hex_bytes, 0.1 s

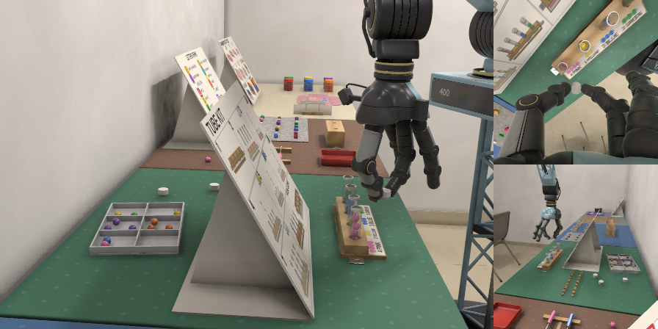R 232 282 891, 1 100 2, 78 -2 63, 16, tips 0 -20 175, 30 97 175, 0 19 178, -30 97 175. Base. Camera 402, 0 27 96, 100 -1 0

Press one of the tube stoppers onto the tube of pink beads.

86679981F7F97FA7FFFDD800800800800800800800800800800800800800800800
